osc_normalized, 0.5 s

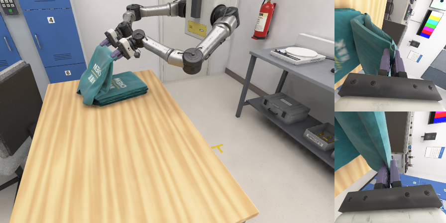R 694 -117 270, 91 5 -42, 42 2 91, 6. L 687 89 263, 91 5 -42, 42 3 91, 8. Base. Camera 923 1105 622, -39 -71 -58, -88 48 0

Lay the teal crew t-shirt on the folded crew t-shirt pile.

[-0.227, -0.014, -0.121, 0.000, 0.000, 0.000, 1.00, -0.227, -0.015, -0.115, 0.000, 0.000, 0.000, 0.90, 0.000, 0.000, 0.000]
